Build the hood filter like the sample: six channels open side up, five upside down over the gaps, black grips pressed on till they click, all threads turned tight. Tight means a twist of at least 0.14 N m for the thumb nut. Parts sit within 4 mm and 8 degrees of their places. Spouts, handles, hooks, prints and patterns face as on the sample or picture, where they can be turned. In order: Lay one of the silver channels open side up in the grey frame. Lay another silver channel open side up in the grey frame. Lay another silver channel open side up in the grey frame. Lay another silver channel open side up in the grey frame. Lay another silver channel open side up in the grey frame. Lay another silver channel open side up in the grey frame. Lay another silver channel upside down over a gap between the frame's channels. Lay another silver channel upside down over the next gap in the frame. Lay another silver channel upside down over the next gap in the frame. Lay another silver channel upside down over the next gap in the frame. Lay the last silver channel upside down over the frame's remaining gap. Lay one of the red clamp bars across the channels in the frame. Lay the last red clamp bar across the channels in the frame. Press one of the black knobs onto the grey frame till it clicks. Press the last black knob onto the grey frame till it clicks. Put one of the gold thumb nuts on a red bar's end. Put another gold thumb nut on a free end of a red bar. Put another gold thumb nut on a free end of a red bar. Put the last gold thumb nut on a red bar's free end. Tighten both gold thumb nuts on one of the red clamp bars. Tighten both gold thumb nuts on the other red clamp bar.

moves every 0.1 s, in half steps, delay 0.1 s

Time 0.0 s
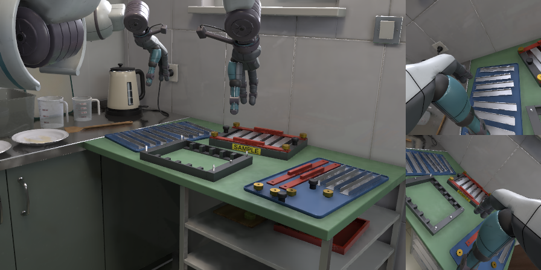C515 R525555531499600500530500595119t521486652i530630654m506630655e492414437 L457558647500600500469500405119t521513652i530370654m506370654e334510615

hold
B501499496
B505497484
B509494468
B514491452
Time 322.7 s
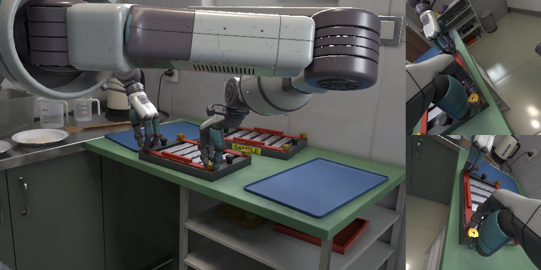C515 R507604551499600499456500590017t520539652i531578655m506576654e556512427 L452604596500600500432500573017t521461653i530422655m506425654e331518638

R501500498501560498500 L500500500501562502500i500512497e561506512
R499500498499562498500 L500500500501562502500
R500500500499570498500 L500500500501570502500t502485495i500513496
R502500499499576498500t503516495 L500500500499578502500e584506510
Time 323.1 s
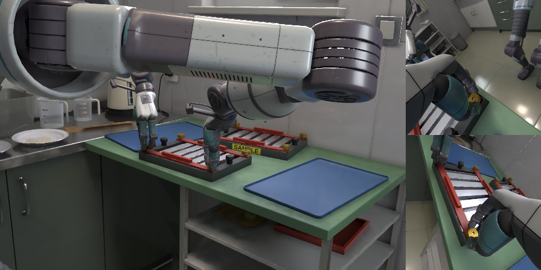C515 R507603551499600500496500600017t521539652i531578655m506576654e555517424 L452604596500600500469500595018t522461653i530422655m506424654e342519640

R502500499501584498500 L502500499501584502500t502486496i499512496
R502500499499594498500e505550569 L502500499501594502500e605496504
R500500500499606498500 L502500499502604501500t503484496i499513496m500504498
R501500502497612497500e500556627 L502500499503612503500t503483495e613490497
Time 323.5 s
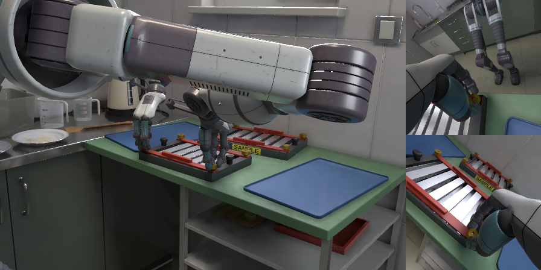C515 R507603551498600500551501586017t522539653i531578655m506575653e555527430 L452604596500600500526500597018t521461653i530422655m506424654e359520642

R501500502497612497500 L502500499503612503500
R498500501497606497500e486558628 L502500499503606503500e591484491
R498502499495598497500e482548615 L499500498502598501500
R498500499495570497500e487518589 L499498498502572501500
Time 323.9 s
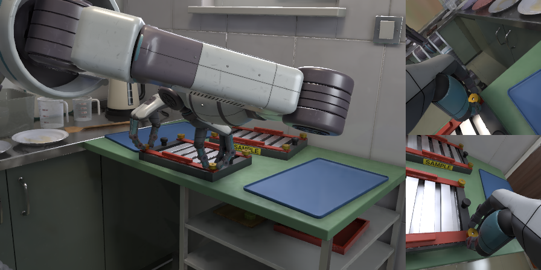C515 R507604551498600502596501527017t522539653i531578655m506575653e554538453 L452604596500600499585500552017t521461653i530422655m505425653e379518641

R498500501495536497500 L498500499502536501500
R500500500 L498500501
hold
hold
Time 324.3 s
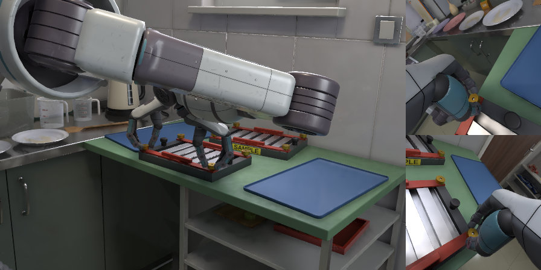C515 R507604551499600501600501495017t522539653i531578655m506575653e552541464 L452604596499600500598501522017t522462653i530422655m505425653e385517640

Rt501511497i499491497m500498499e503486503 Lt502488497i500509497m500502499
Rt500503499i500497499m500499500 Lt500497499i500503499m500501500
R500500500500498500500t500499500i500501500m500501500e503484503 Lt500501500i500499500m500499500
R499500498
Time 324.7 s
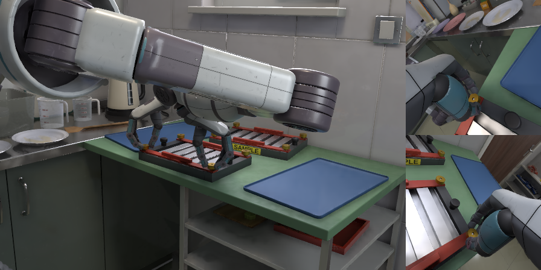C515 R507603551500600500600501495018t522538653i531578655m506575653e552539465 L452604596499600500598501522018t522462653i530422655m505425653e385516640

Ri500501500m500502500 Li500499500m500499500
Rt500499500i500501500 L500500500500492500500t501500500i500499500m500498500
R501500498t500497500i500503500m500504500e502490501 L502500499500456500500t500503500i500496500m500496500
R501500496500496500500t500493500i499507500m500507501e506478498 L501500498500416500500t500507500i500493500m500492500e448512508
